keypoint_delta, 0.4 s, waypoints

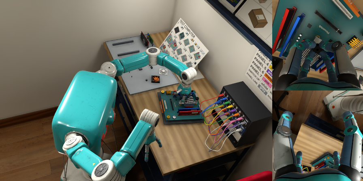R 103 1084 642, 0 100 -1, -5 1 100, 126, tips 0 -73 123, 72 0 123, 0 72 123, -72 0 123. L 359 1232 1080, -1 100 0, -100 -1 5, 14, tips 0 14 123, 14 0 123, 0 -14 123, -14 0 123. Base. Camera 1326, 4 73 68, 100 -5 0

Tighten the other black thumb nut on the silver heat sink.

R501500501498500499500501499r500500500 L500501500506501526494501476t500502500i502500500m500497500r497500501 B500500499
